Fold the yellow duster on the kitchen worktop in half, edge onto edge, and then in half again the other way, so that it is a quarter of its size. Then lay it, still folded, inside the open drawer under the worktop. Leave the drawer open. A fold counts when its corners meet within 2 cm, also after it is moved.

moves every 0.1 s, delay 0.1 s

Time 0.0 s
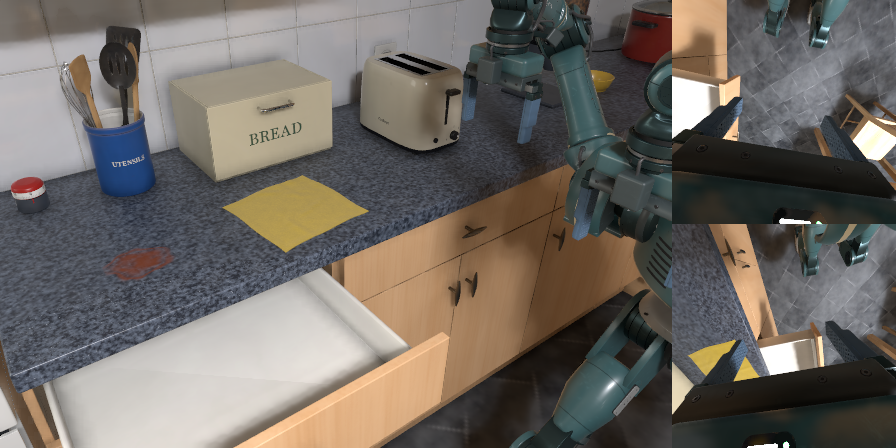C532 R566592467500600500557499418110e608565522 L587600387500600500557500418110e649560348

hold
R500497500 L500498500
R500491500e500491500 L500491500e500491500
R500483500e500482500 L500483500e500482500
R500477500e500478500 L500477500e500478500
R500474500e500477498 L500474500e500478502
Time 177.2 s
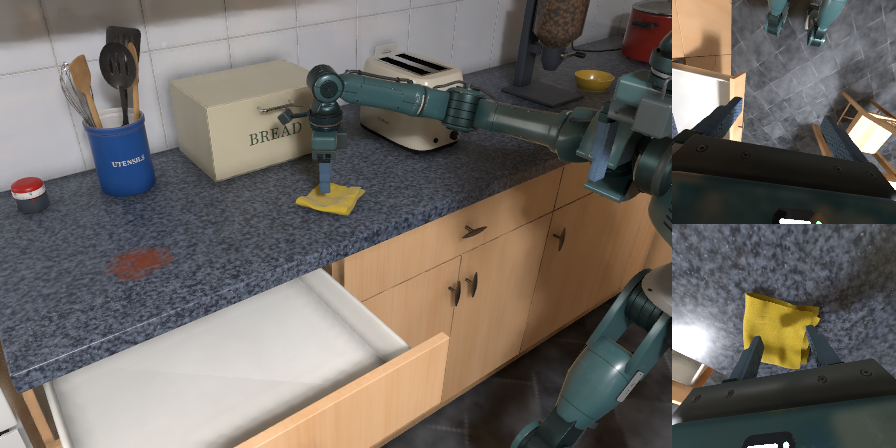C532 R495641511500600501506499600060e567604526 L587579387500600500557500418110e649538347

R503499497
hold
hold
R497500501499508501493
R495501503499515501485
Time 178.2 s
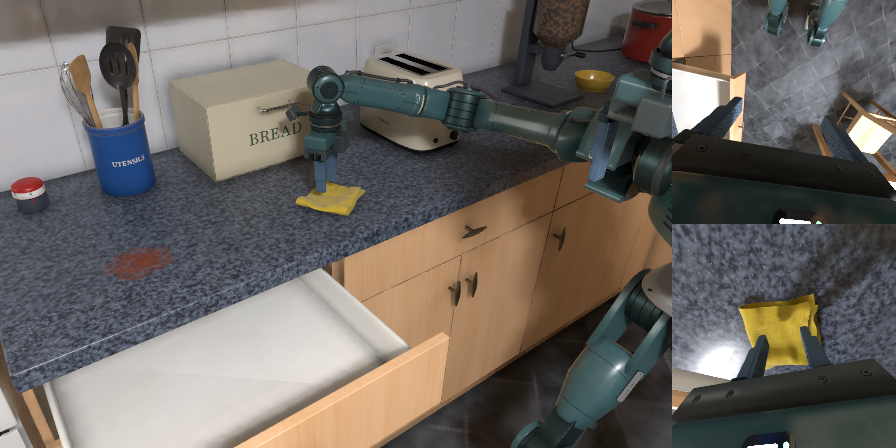C532 R495643511500600499540501592045e567605526 L587579387500600500557500418110e649538347

hold
hold
hold
R501501500501500500500
R501503500
R501505500501500500500
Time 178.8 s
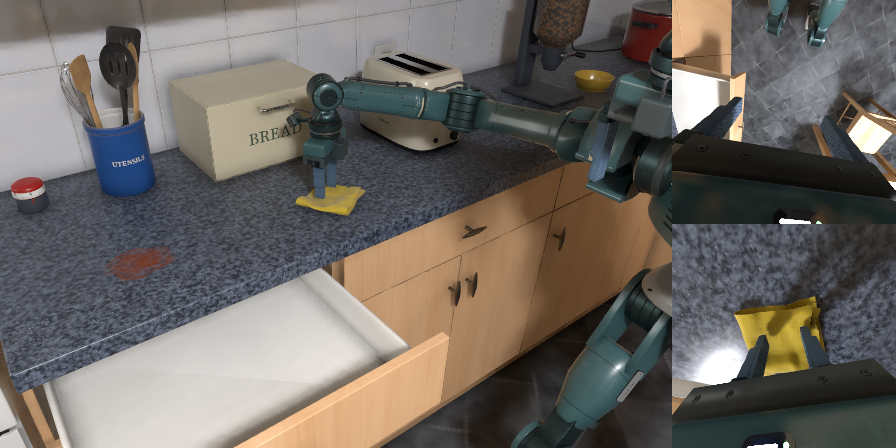C532 R495646511500600500542500591045e567605527 L587579387500600500557500418110e649538347

R500506500
R500506500
R500506500
R500506500500500500497
R500500500500500500509
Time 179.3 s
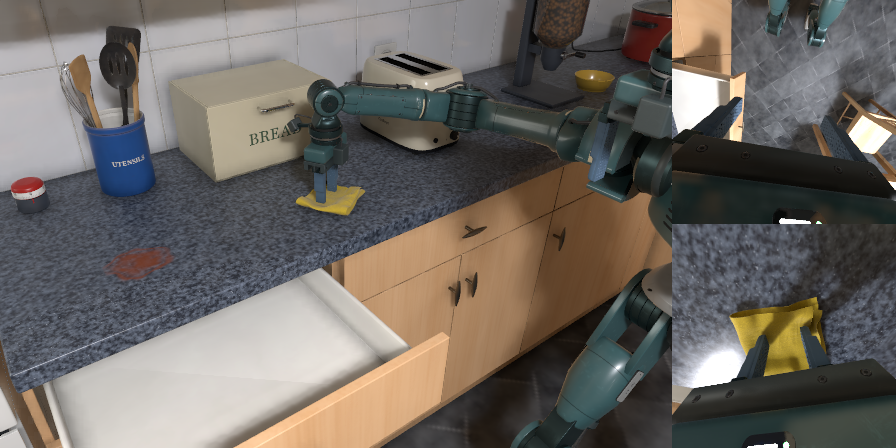C532 R495649511500600500542500591045e568605527 L587579387500600500557500418110e649538347

R500500500500500500490
hold
R500500500500500500505
R500501500500500500509
hold
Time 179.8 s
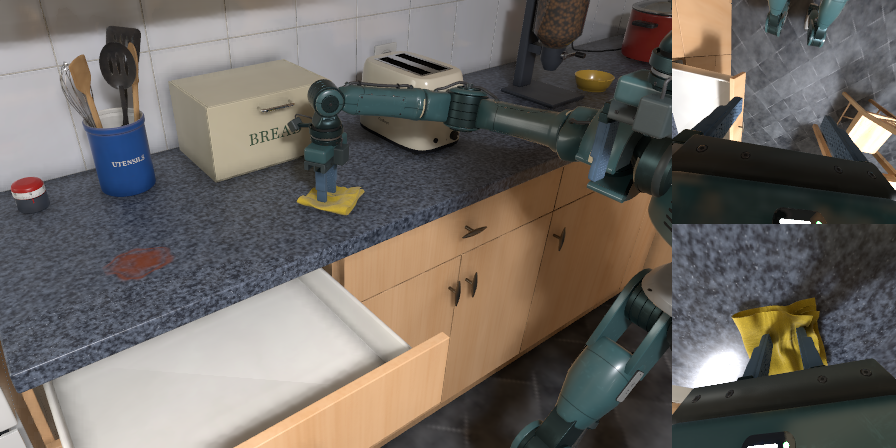C532 R495648511500600501542500591037e568605527 L587579387500600500557500418110e649538347

R500500500
R500501500
R499503500
R500504500
hold
hold
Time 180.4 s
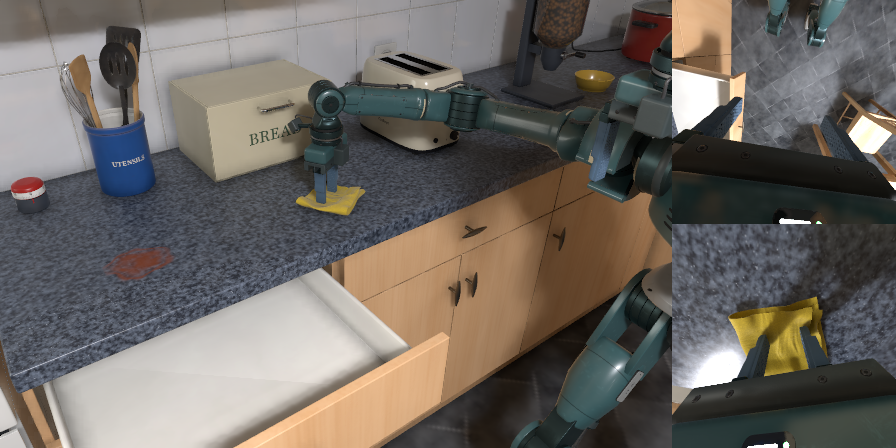C532 R495649511499600501542500591044e568605527 L587579387500600500557500418110e649538347

R500503500500500500490
R500503500500500500490
hold
R499503500
R499503500500500499490
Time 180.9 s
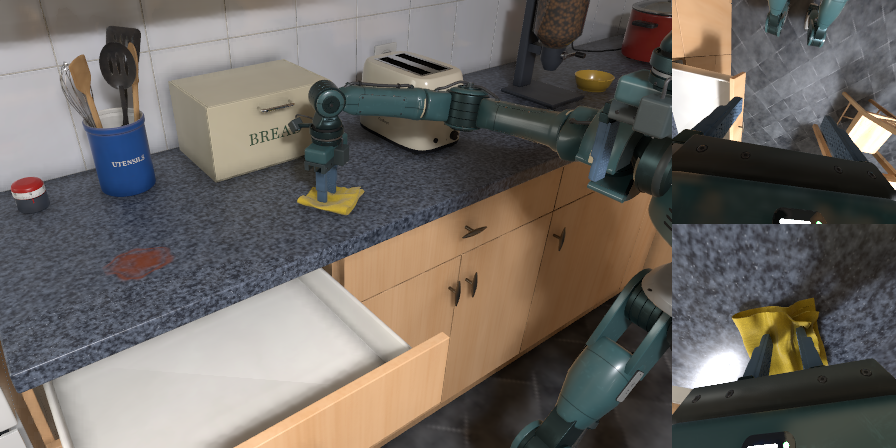C532 R495649511499600501542500591034e568605528 L587579387500600500557500418110e649538347

R499503500500500499490
hold
hold
R500503500500500500492
hold
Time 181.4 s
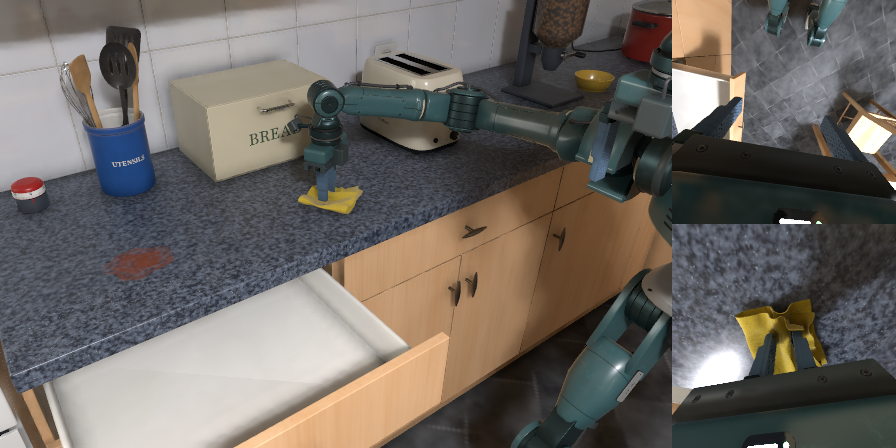C532 R495649511500600501542499591020e567605527 L587579387500600500557500418110e649538347

hold
hold
R500503500500500500492
hold
R500503500
hold
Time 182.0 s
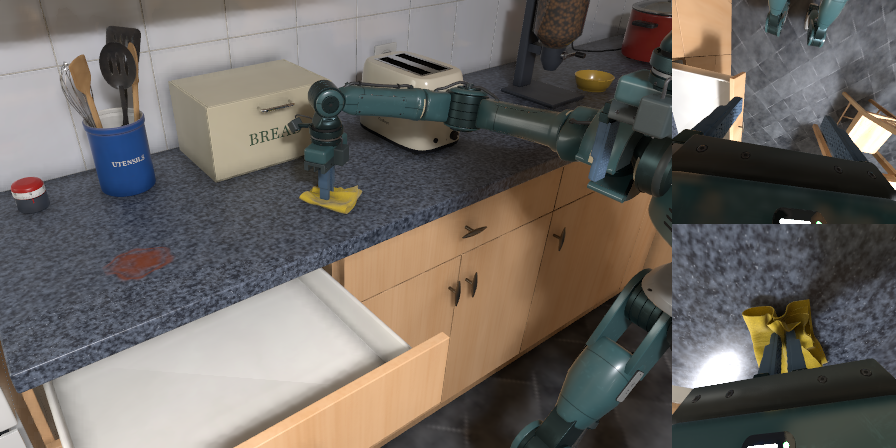C532 R495649511499600501542500591009e568605527 L587579387500600500557500418110e649538347

R499503500500500500495
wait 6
R499502500
hold
hold
R500490500
R500477500
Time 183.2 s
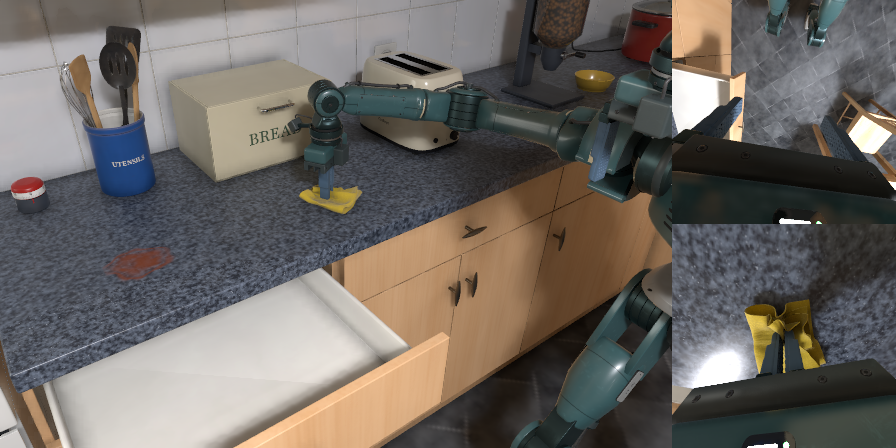C532 R495649511499600501542500591005e568605527 L587579387500600500557500418110e649538347

R500470500
R500472499
R500483500
R500494500
hold
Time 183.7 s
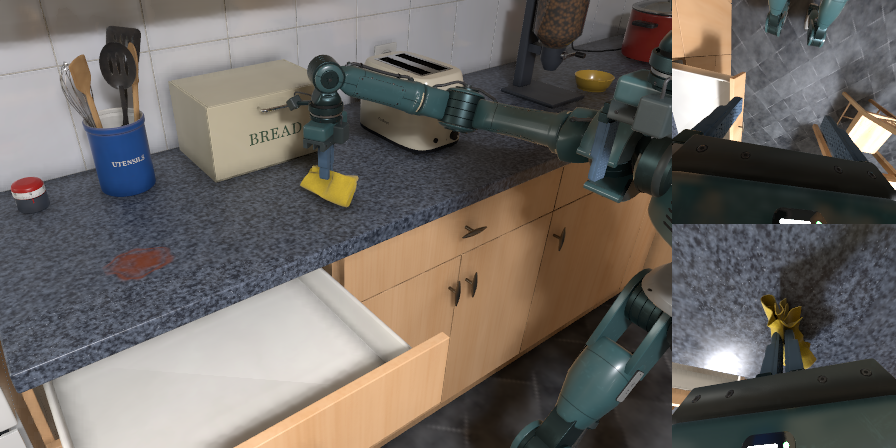C532 R495636511499600501542500591005e565605525 L587579387500600500557500418110e649538347

hold
hold
hold
R500499497
R500492483500502502500
R499484467500505504500
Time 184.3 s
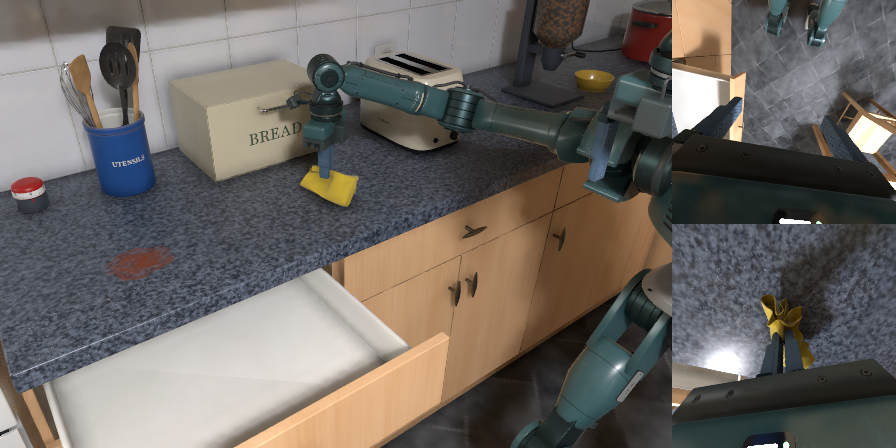C532 R495636510499600501542500591005e565605525 L587579387500600500557500418110e649538347

R498481459500507505500
R498482456499507504500
R498486454499507503500e487503483
R498490451499508503500e486498482
R498495450499508501500e486494481
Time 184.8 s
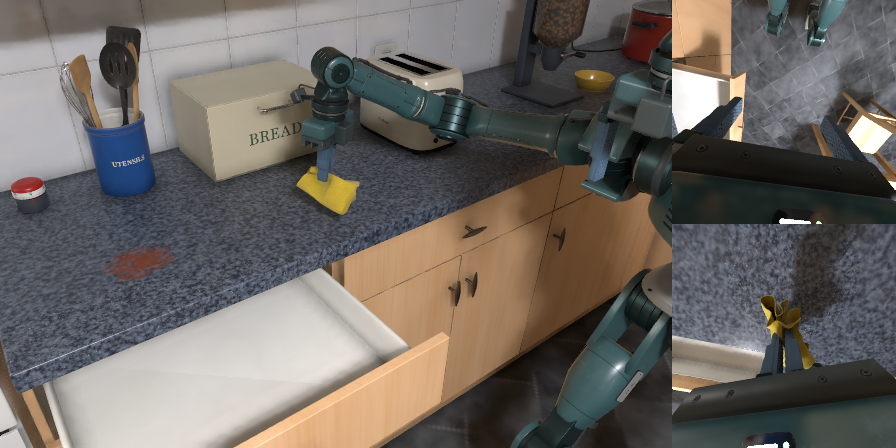C532 R494627489491600501552504585005e559607518 L587579387500600500557500418110e649538347

R498499449499508499500e485491478
R498501449498509498500e485491476
R499501449498509498500e485488475
R499501449499509498500e485489472
R498501449499508498500e486489468 Le500500500
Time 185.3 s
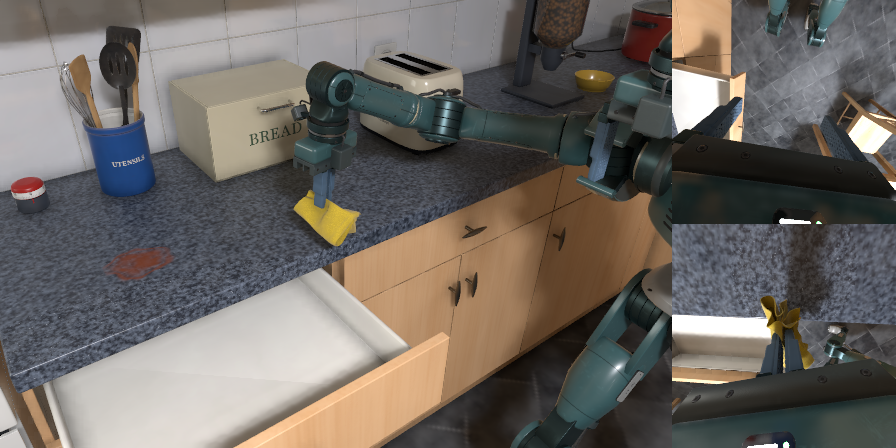C532 R494626461493600500565505576005e551602505 L587579387500600499557500418110e649538347

R498502449499508497500e488492465
R498501450499509497500
R498501449499509497500
R498504450499508497500
R498514459499506498500
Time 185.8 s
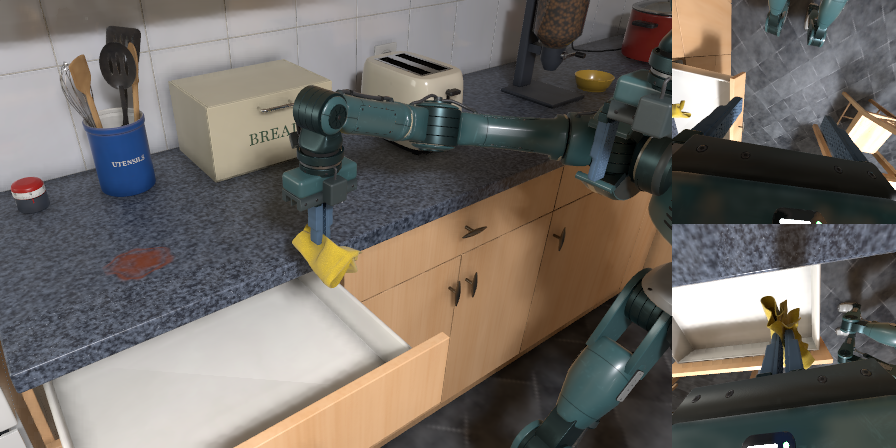C532 R493626433498600500577502564005e544598484 L587579387500600499557500418110e649538347

R498525470500504499500
R498537483
R498545493
R499548499
R500547500
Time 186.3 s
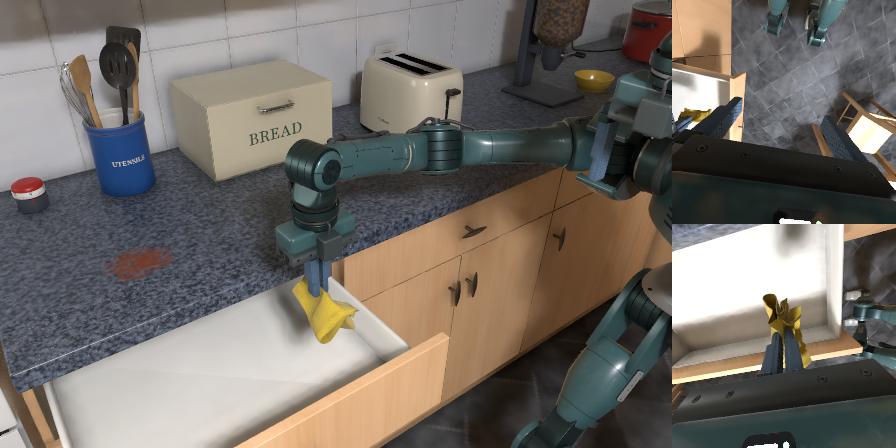C532 R493641419500600500581500559005e543604472 L587579387500600500557500418110e649538347

R500545499e502517504
R500544500
R500541501
R502538502
R504534503
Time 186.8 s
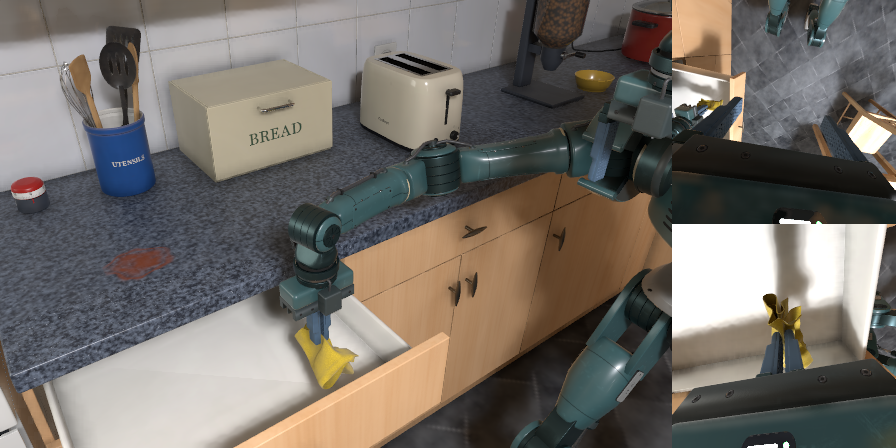C532 R492666419500600500581500559005e544614474 L587579387500600500557500418110e649538347

R504529504
R505523506
R507517507500501500500
R505509505
hold
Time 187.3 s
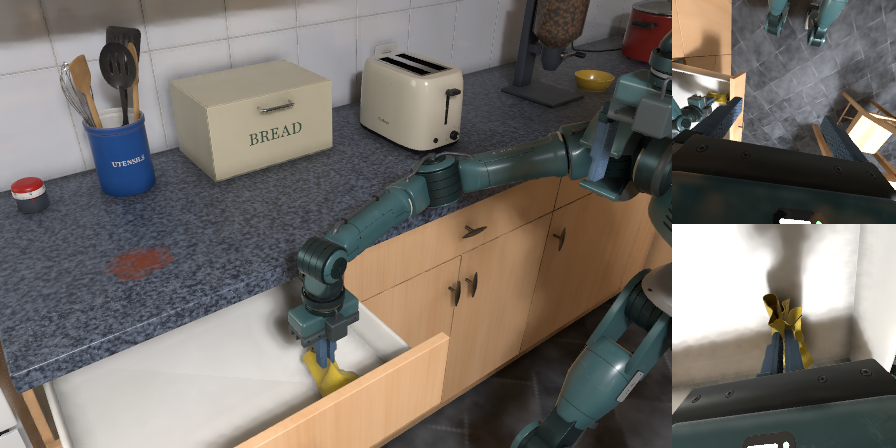C532 R495681421500600500581500559005e546621477 L587579387500600500557500418110e649538347

hold
hold
hold
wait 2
R503503502
R505506505
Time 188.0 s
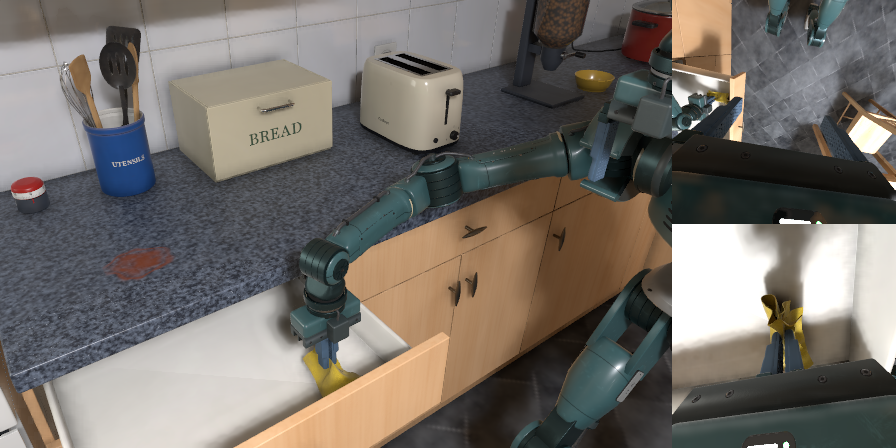C532 R496682422500600499581500558005e546621478 L587579387500600500557500418110e649538347

R504509504501501500500
R501510501
R499510498
R496509498
R497505498500500501500
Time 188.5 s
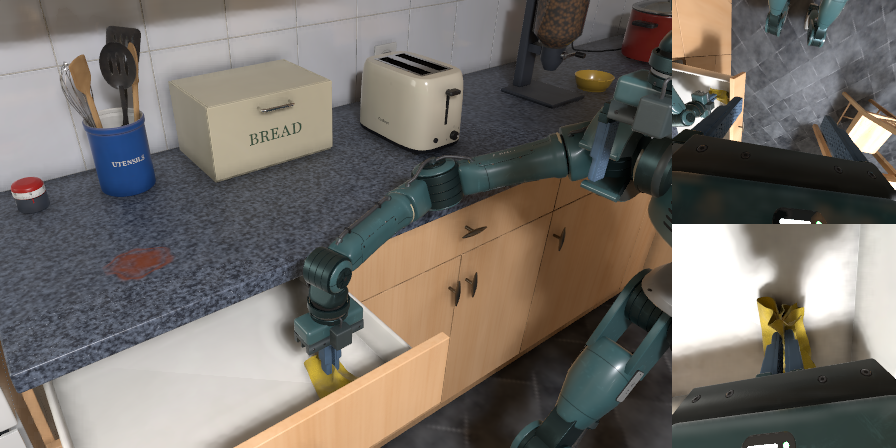C532 R497686423501600500582499558005e547623478 L587579387500600500557500418110e649538347

hold
R500500500
hold
hold
R499502500
R499505499
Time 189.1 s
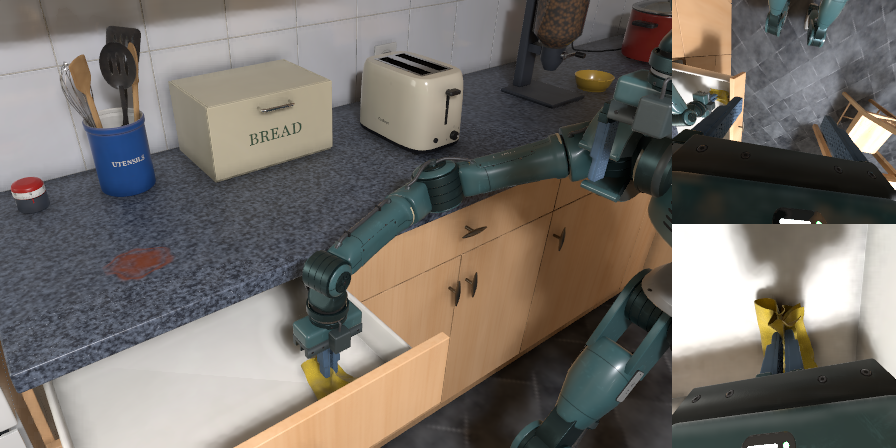C532 R496687422500600500582500558005e547624477 L587579387500600500557500418110e649538347

R499506499
R499506500
R499505500
R500505500
R500505500
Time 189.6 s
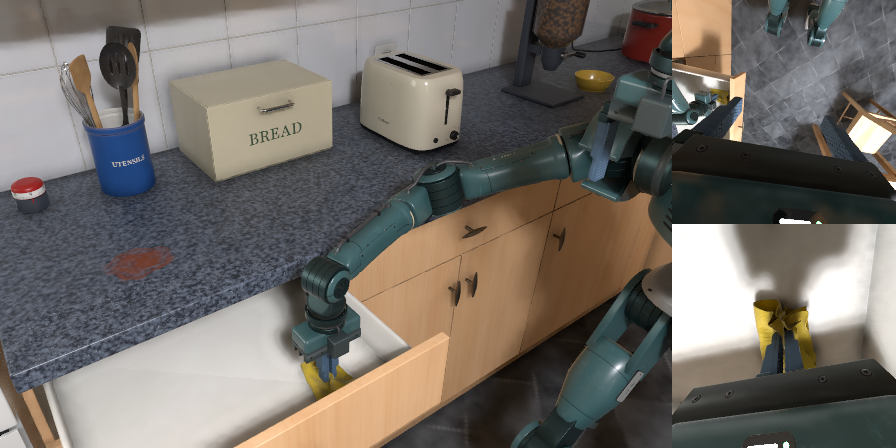C532 R496690422500600500582500558005e547625476 L587579387500600500557500418110e649538347

R500505500
R500500500
hold
hold
hold
hold
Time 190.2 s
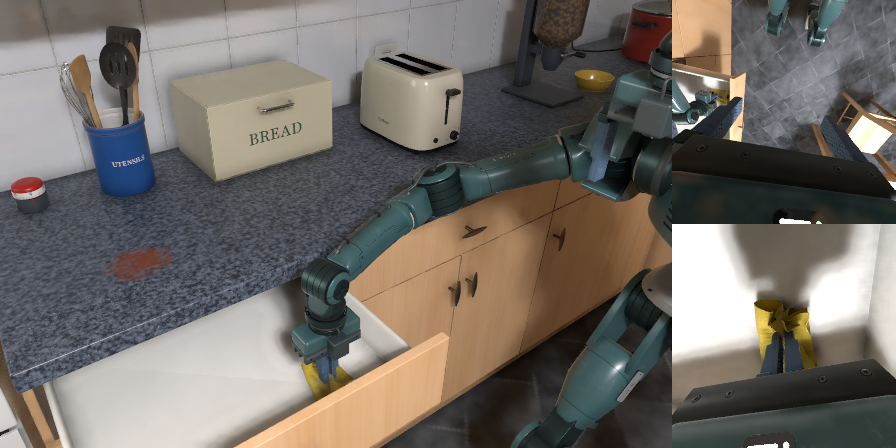C532 R496691422500600500582500558005e547625476 L587579387500600500557500418110e649538347

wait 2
R501501500500500500510
R500501500500500500508
R500501500
R500501500
R500502500
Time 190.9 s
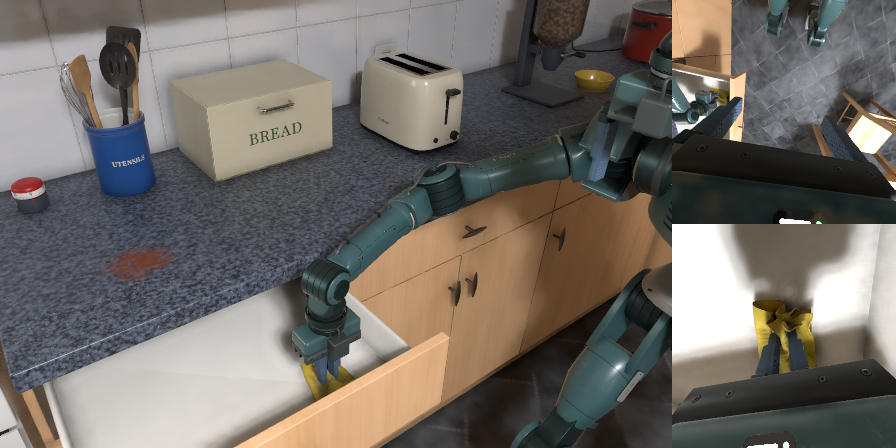C532 R496691422500600500582500558013e547625476 L587579387500600500557500418110e649538347

hold
hold
R500502500
hold
hold
hold
R500502500500500500508
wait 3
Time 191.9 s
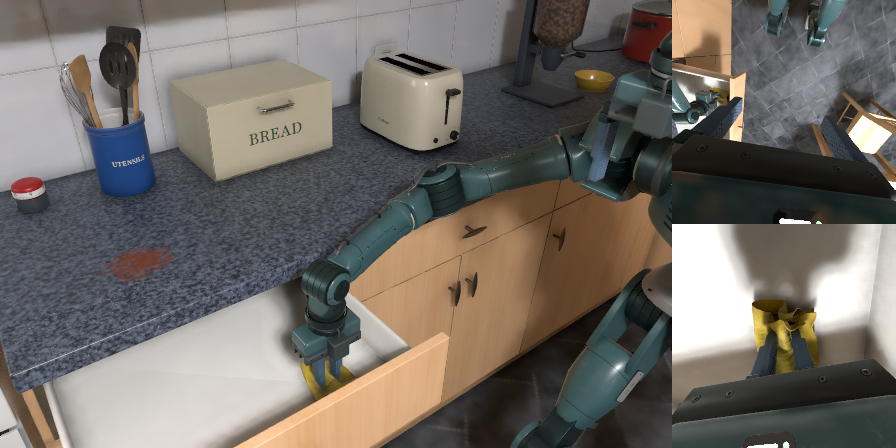C532 R496691422500600500582500558021e547625476 L587579387500600500557500418110e649538347

R501500500500500500508
hold
R500501501
hold
R500502500
hold
R500501500
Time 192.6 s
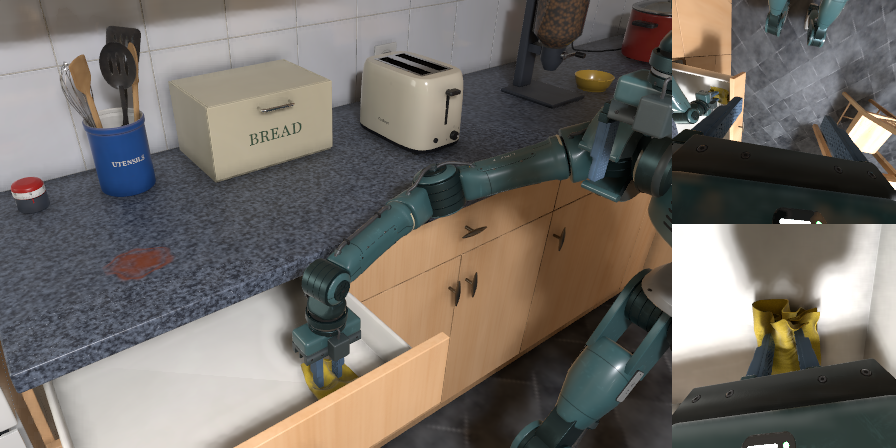C532 R496691422500600500582500558029e548625476 L587579387500600500557500418110e649538347

R500501500500500499506
hold
R500502500500500500508
hold
R500502501500500500506
hold
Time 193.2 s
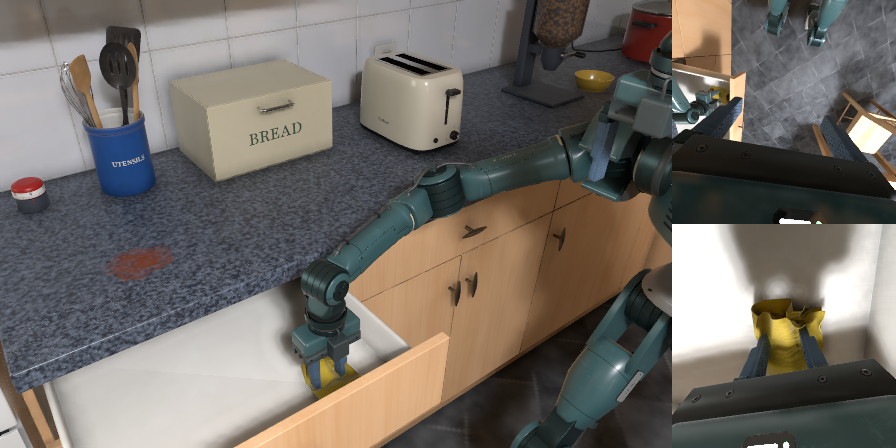C532 R496691422500600500582500558041e547625475 L587579387500600500557500418110e649538347

R500503501500500500506
hold
hold
hold
R500494500501500500504
R500487500
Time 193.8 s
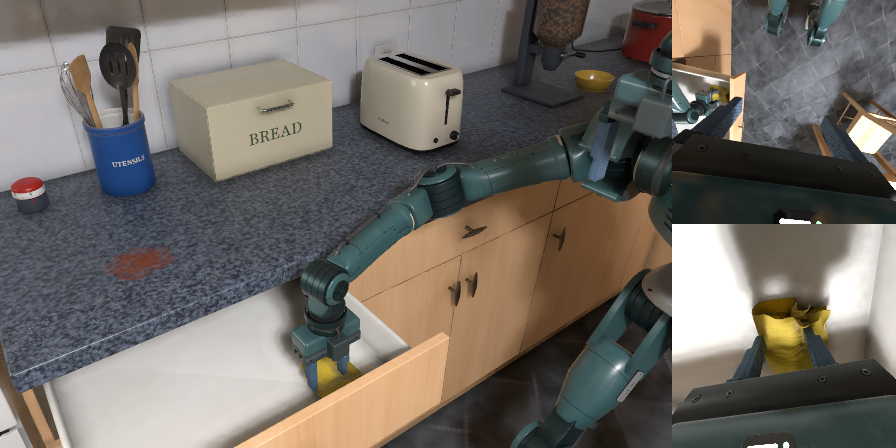C532 R496691422500600500581500558052e547625475 L587579387500600500557500418110e649538347

R500482500
R500482500
R499489500
hold
R500500500
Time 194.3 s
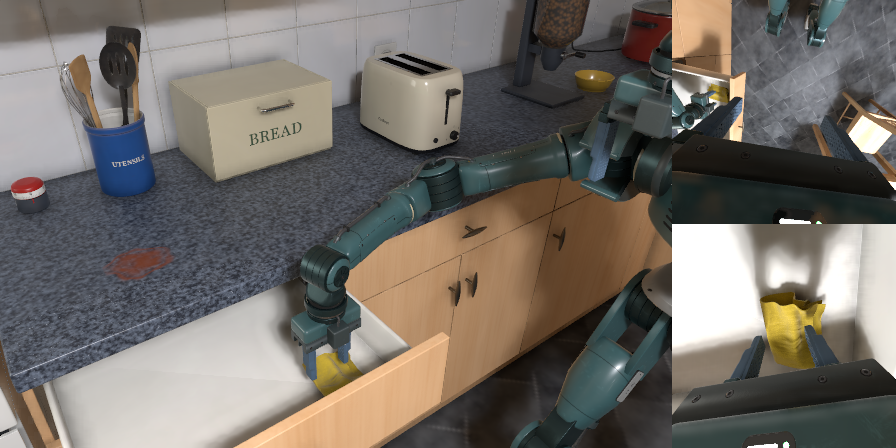C532 R496684422500600500581500558056e547623477 L587579387500600500557500418110e649538347

hold
R500500500500500500485
R497500504502500501500
R494500508504501503472
R493500509505501503500
R492500509505501503476
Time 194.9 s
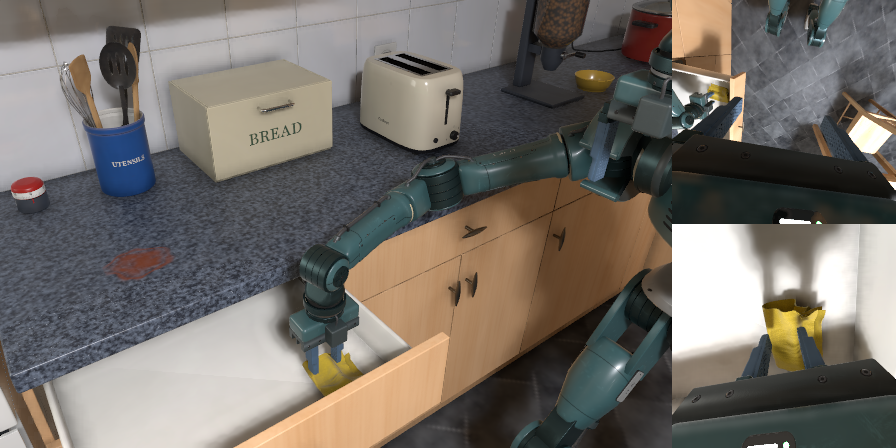C532 R494684424498600504582500557032e547622477 L587579387500600500557500418110e649538347

R493501509506501503500
R493501509505501503500
R496500505503500501500
R499500502
hold
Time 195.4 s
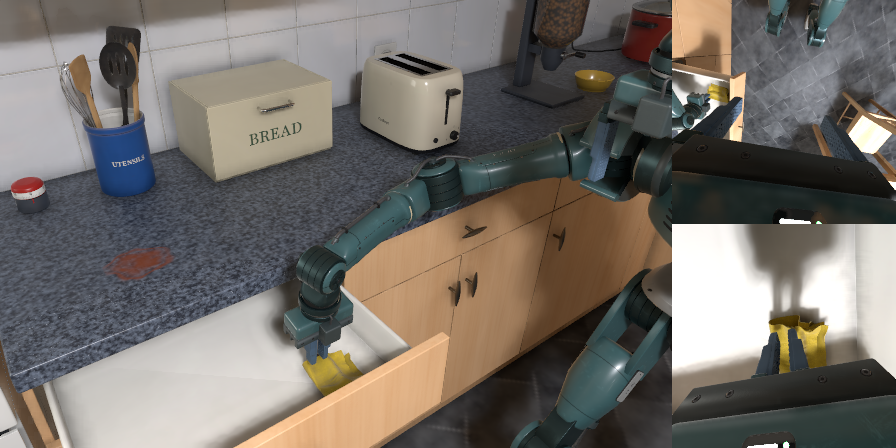C532 R491684428494599512583498556013e546621475 L587579387500600500557500418110e649538347

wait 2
R500501500
R499502500
R498504499
R498506499
R499506499
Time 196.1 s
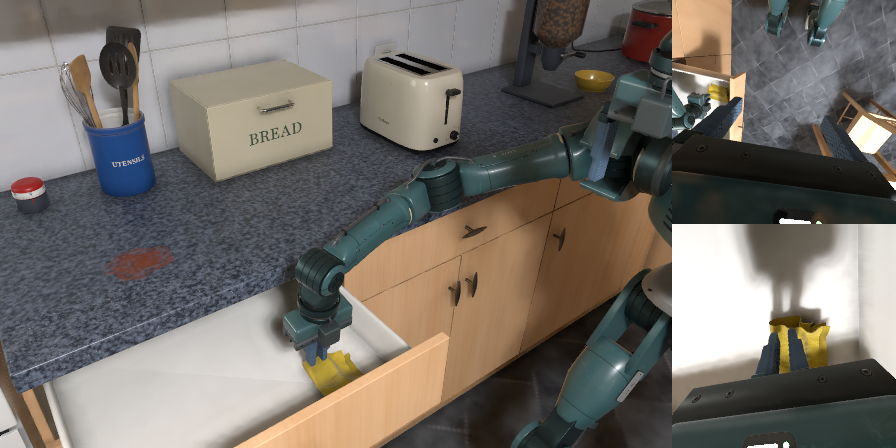C532 R490685428494599512583498556013e546622475 L587579387500600500557500418110e649538347

R499506500
R499506500
R500505500
R500505500
R500505500
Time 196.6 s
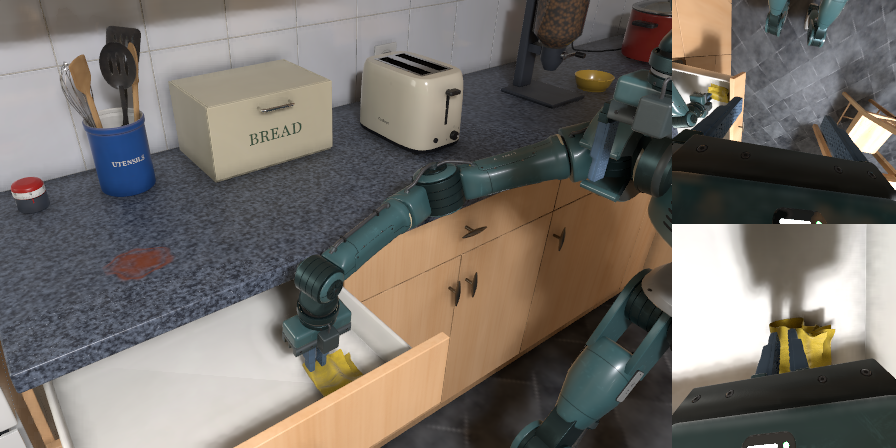C532 R490689428494599512583498556013e547623473 L587579387500600500557500418110e649538347

R500504500
R500504500
R500504500
R500504500
R500504500
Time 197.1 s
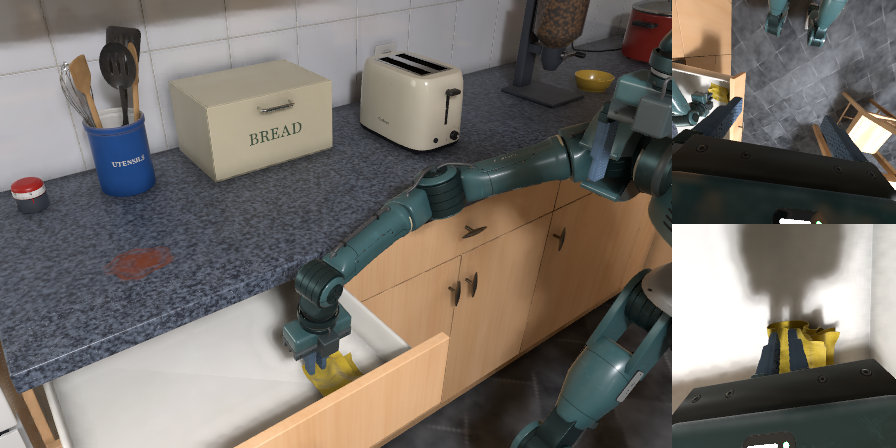C532 R490691428494599512582498557013e547624473 L587579387500600500557500418110e649538347

R501505500
R500500500
hold
hold
hold
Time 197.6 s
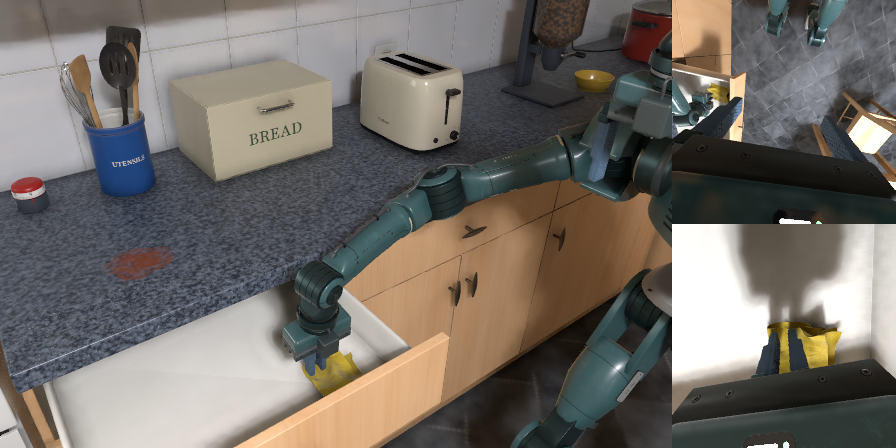C532 R490691428494599512582498557013e547624472 L587579387500600500557500418110e649538347

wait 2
R501502500
hold
R500502500
R500502500501500500500
R500502500
hold
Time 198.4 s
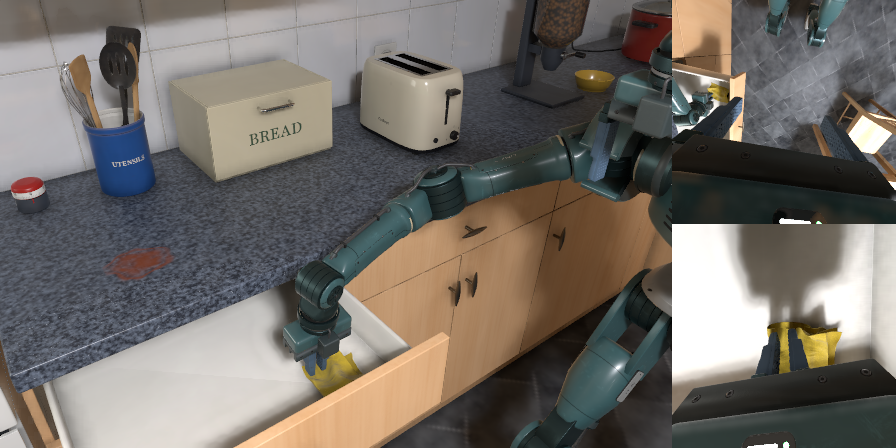C532 R490691427494599513582498556013e547624472 L587579387500600500557500418110e649538347

hold
R500501500501501498500
R500501500503501495500
R499501499504501494500
R498501498503500496500
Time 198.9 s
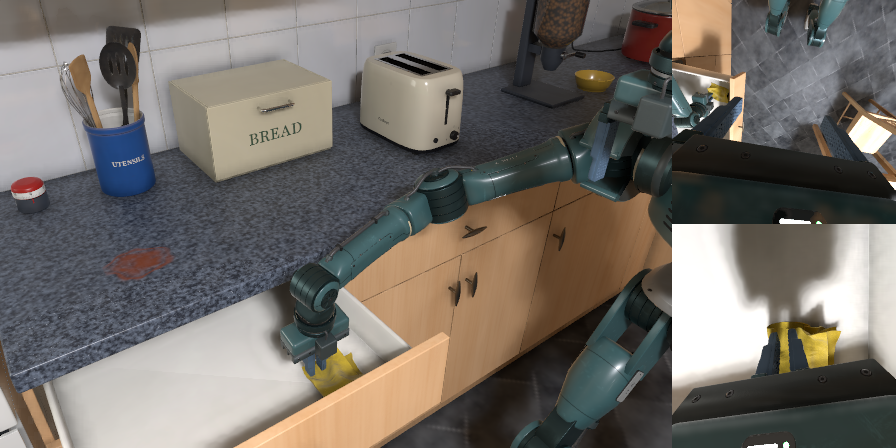C532 R490691428499599516583492555013e547624469 L587579387500600500557500418110e649538347

R496502497501500498500
R495502497
R494502496
R494502496
hold
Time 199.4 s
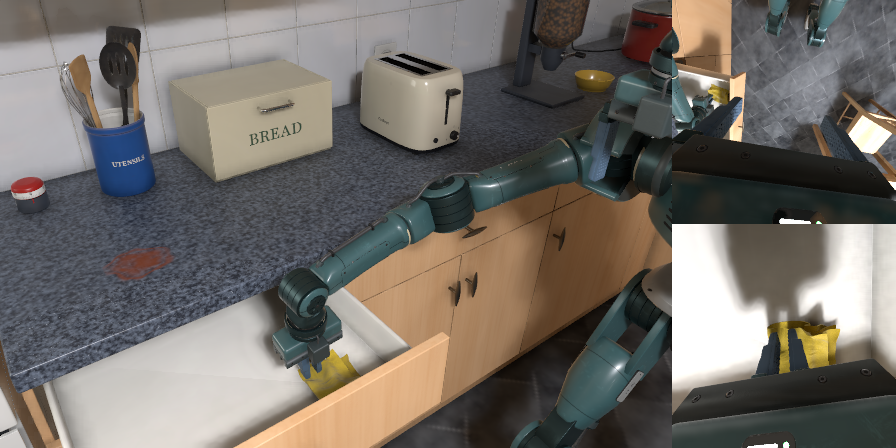C532 R488691426502598518583489555013e547623459 L587579387500600500557500418110e649538347

hold
R499502500
hold
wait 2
R500502500501500500500
R500502500501501499506
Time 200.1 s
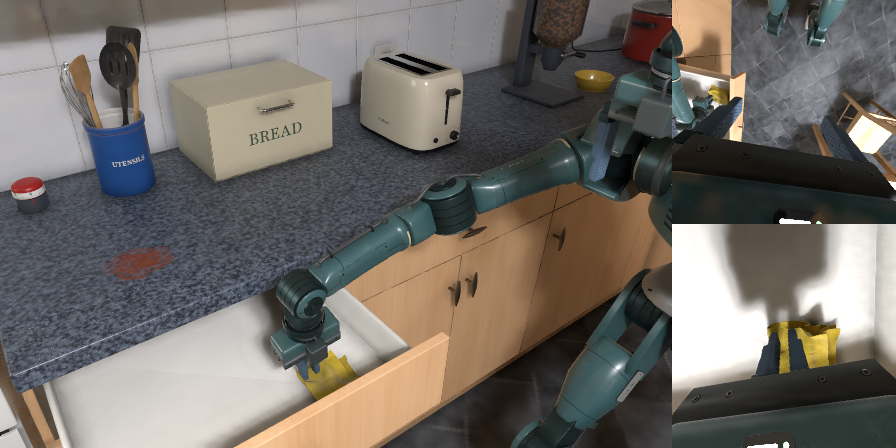C532 R487691425501598518583489555013e548622457 L587579387500600500557500418110e649538347

R501502501499502500500
R502503501497502501511
R502504502497502502500
R503504502498502502506
R503504502499502501500
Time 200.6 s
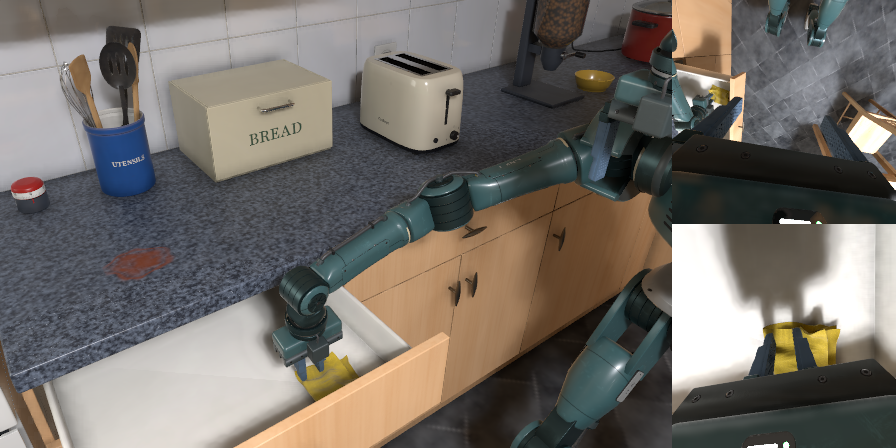C532 R488691426500599515585492553029e547623461 L587579387500600500557500418110e649538347

R503504502499502501507
R504504503
R504504503500501501507
R504504503500501501500
R503504502500501501500
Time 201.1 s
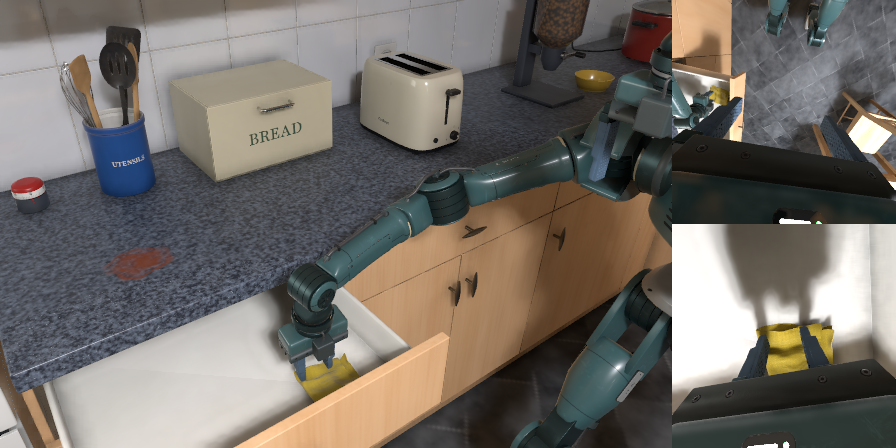C532 R490691427498599513586495551044e547624467 L587579387500600500557500418110e649538347

R503504502
hold
hold
hold
R500497501500500500500
R501494501500500499500
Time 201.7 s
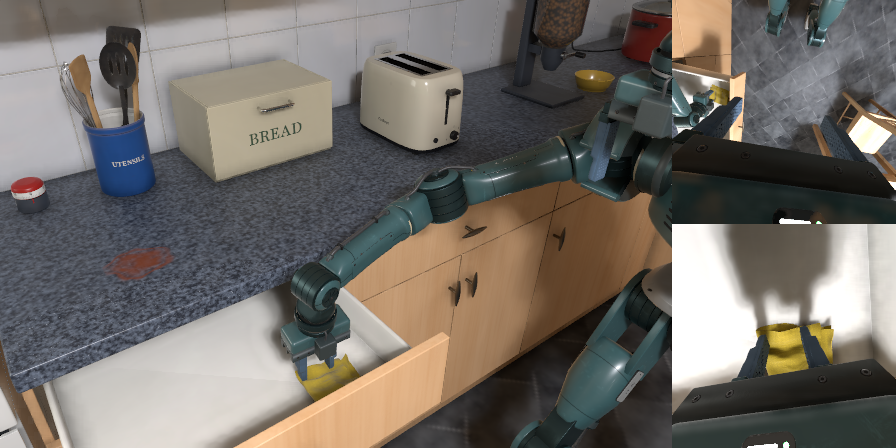C532 R490691427497599513586496550044e547624470 L587579387500600500557500418110e649538347

R501490500
R502488498
R502488497
R503489496
R502493497
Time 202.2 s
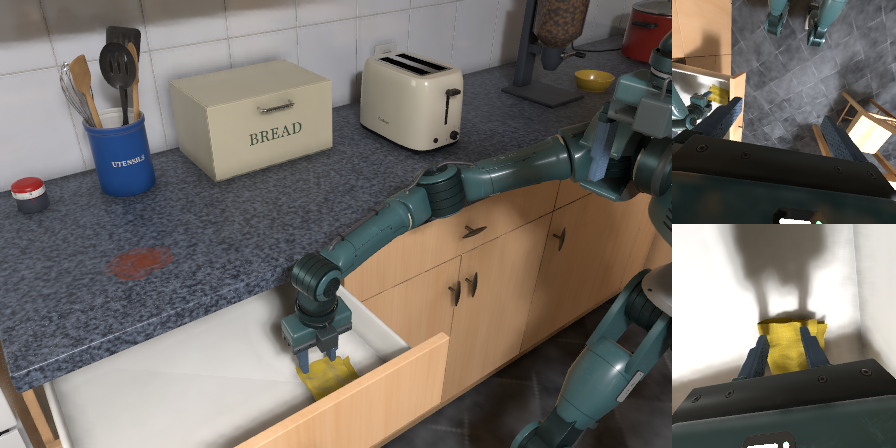C532 R491686426498599513586495550044e547623471 L587579387500600500557500418110e649538347

hold
R500500500
hold
R502499499500500500515
R510496497497499500500
R519493495495498500525
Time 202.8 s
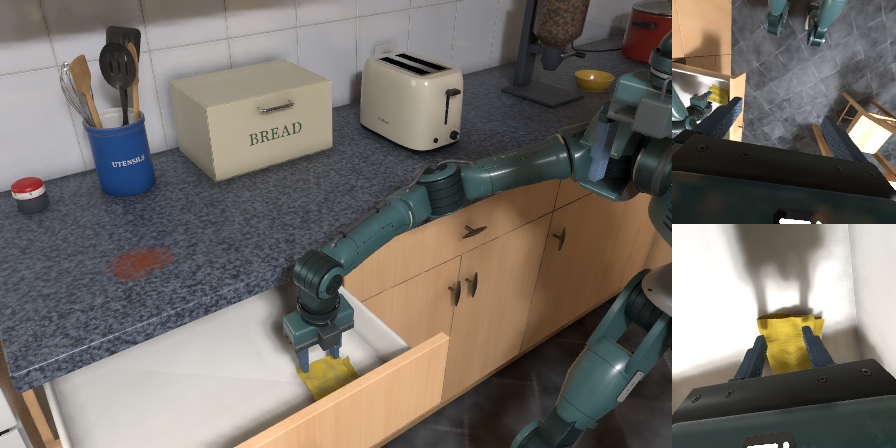C532 R492684425498599512586496550054e546622471 L587579387500600500557500418110e649538347

R523491494494498500500
R522491493494498500500
R514495496496498499500
R505498498498499499500
hold
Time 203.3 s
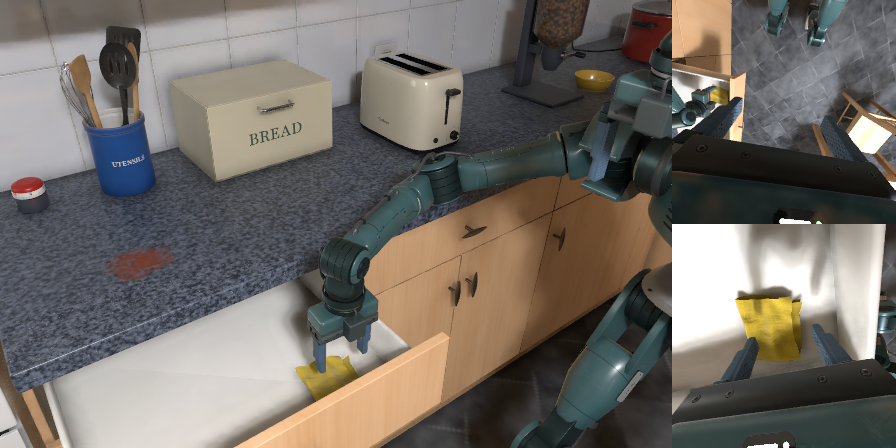C532 R502680423498600503584500554075e548623482 L587579387500600500557500418110e649538347

hold
R499499499495514502500
R499497497489528504500
R499495497487533503500
R499495497486533501500
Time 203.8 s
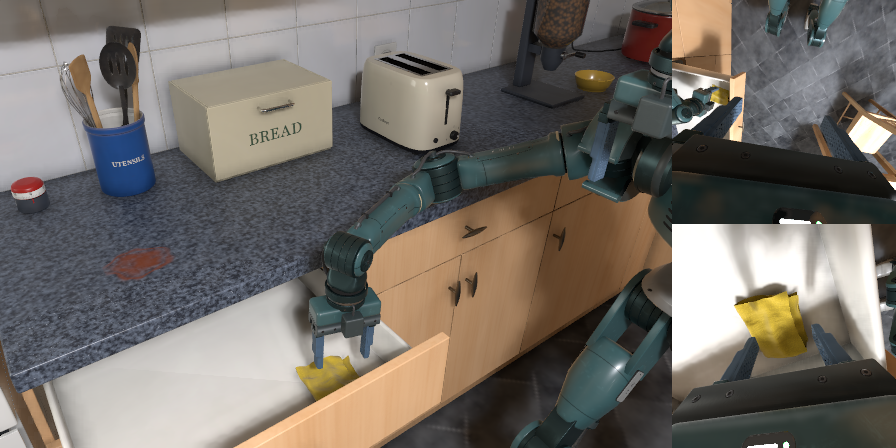C532 R502679422493599491597508523075e549624488 L587579387500600500557500418110e649538347

R499495497485532500500e506500521
R500494497485532499500
R500494497485532497500
R499495497485530496500
R499497498490519497500
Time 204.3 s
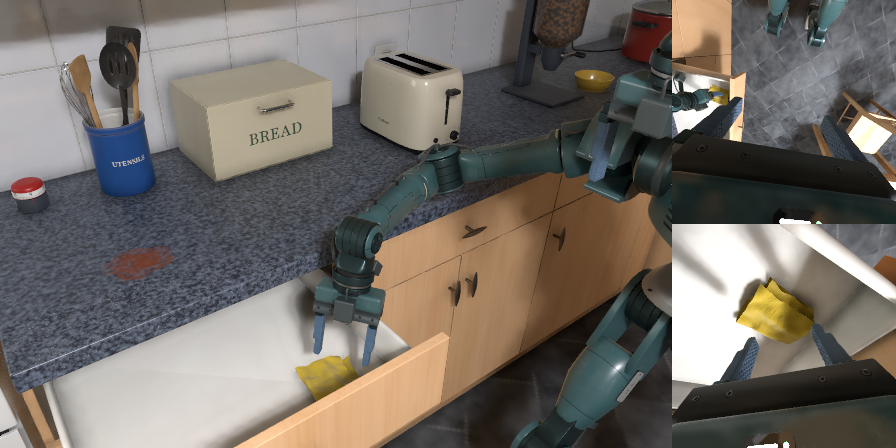C532 R502676420486595472594504467075e552625497 L587579387500600500557500418110e649538347

hold
hold
hold
R502501497501491500486
R505501494501481500471
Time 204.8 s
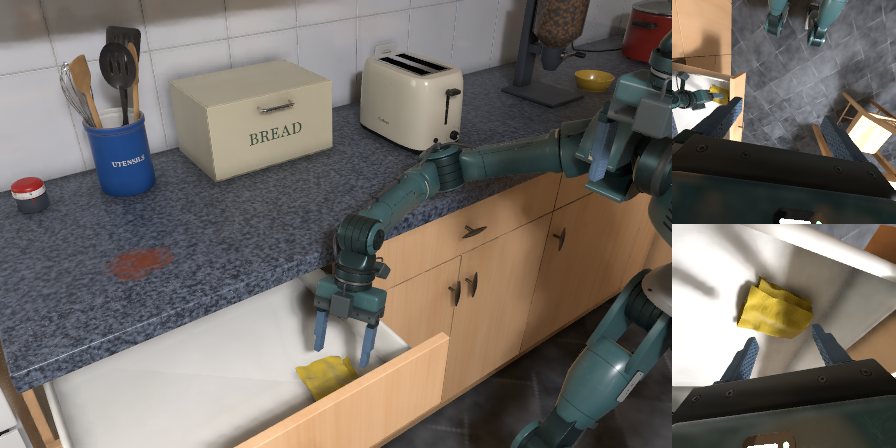C532 R502676420485593468591500458075e553626500 L587579387500600500557500418110e649538347

R506500493501477499500
R505500493500477499468
R505500493499476499500
R506500494498475499472
R506501496497473498500
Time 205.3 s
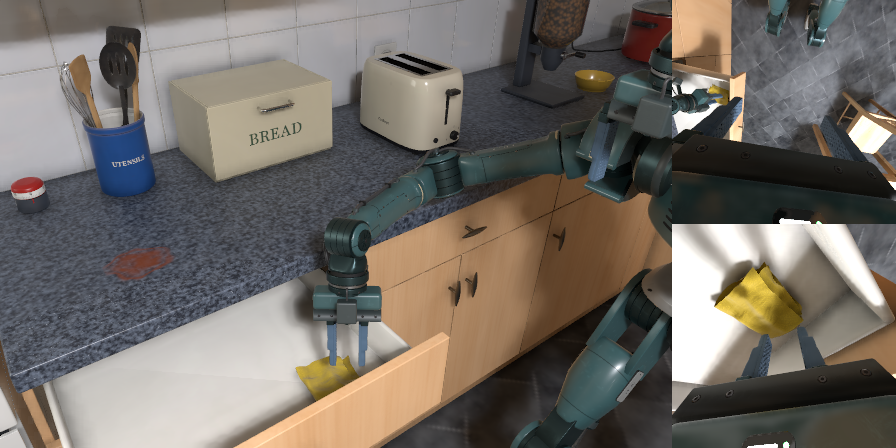C532 R505676416501594465600499501033e552626495 L587579387500600500557500418110e649538347

R506502497496472497479
R506504496496472498500
R507506494496473500490
R509510492497479502500
R509512491498486502500
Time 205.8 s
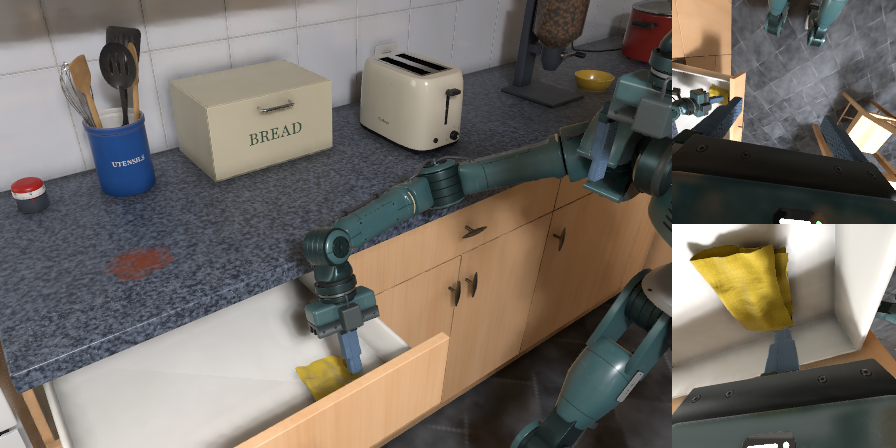C532 R508678414522591464587498549000e550628487 L587579387500600500557500418110e649538347

R505509495499493501500
hold
hold
R500500500
R500501500
R500504501500501501500
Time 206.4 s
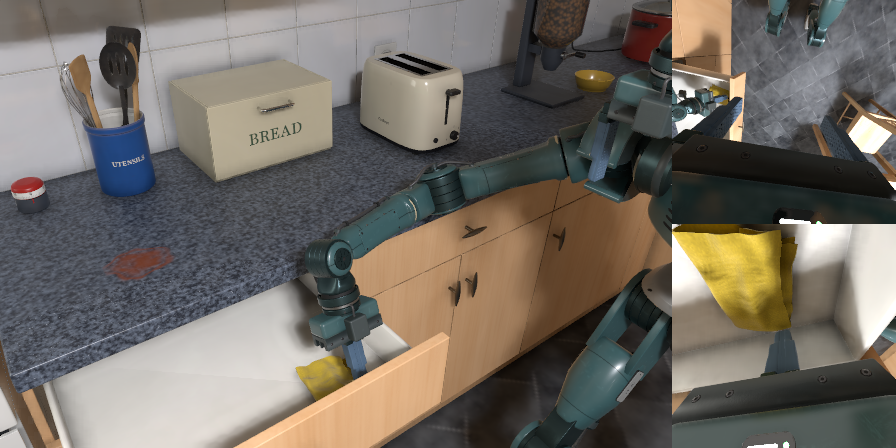C532 R510681412524591465582500557000e550629484 L587579387500600500557500418110e649538347

R500507501
R500508501
R501508499
R502507498
R502505497
